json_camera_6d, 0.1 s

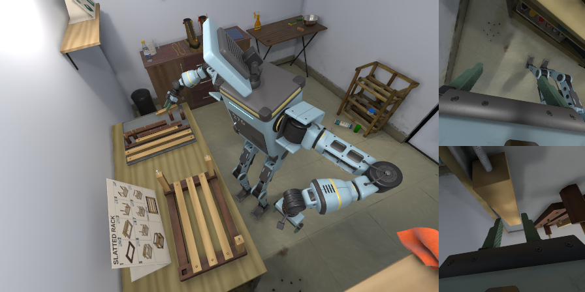R -432 -312 1652, -54 75 37, 49 65 -59, 38. L 299 335 919, 9 63 77, -62 -57 54, 110. Base. Camera 1084, -9 -63 -77
{"right": {"position": [-0.432, -0.312, 1.652], "rotation": [0.683, 0.137, 0.717, 0.487, 0.646, -0.588], "gripper": 0.038}, "left": {"position": [0.299, 0.335, 0.919], "rotation": [-0.781, 0.527, -0.336, -0.618, -0.573, 0.538], "gripper": 0.110}, "base": [0.000, 0.000, 0.000]}

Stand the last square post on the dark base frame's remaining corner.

{"right": {"position": [-0.431, -0.307, 1.659], "rotation": [0.683, 0.136, 0.717, 0.487, 0.647, -0.587], "gripper": 0.038}, "left": {"position": [0.299, 0.336, 0.919], "rotation": [-0.781, 0.527, -0.336, -0.618, -0.573, 0.538], "gripper": 0.110}, "base": [0.000, 0.000, 0.000]}
